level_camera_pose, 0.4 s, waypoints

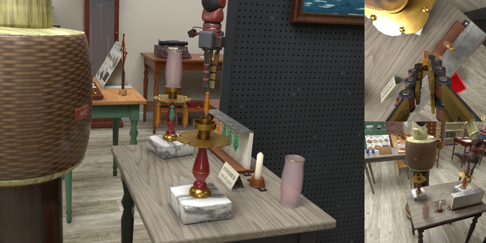R 106 251 1455, 0 100 1, 55 -1 84, 8. Base. Camera 524, 1 26 96, 100 -6 0
R526563614500600501555499584008 B500500500

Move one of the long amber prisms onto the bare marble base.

R538560588501600500586499552005
